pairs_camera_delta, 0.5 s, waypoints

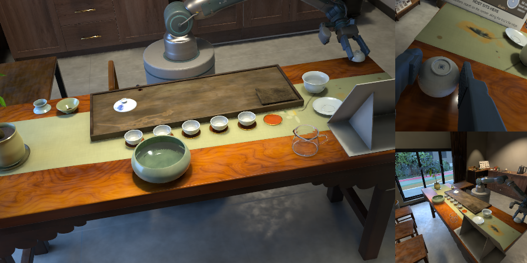R 681 -334 1915, 17 91 -37, -98 13 -13, 61. Base. Camera 977, -6 -79 -61

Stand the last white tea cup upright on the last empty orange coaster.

position x=-19 y=+20 z=-61 rotation rx=+17.3 ry=+8.7 rz=+1.5 grip=-10 | base forward=+0 left=+0 turn_left=+0.0
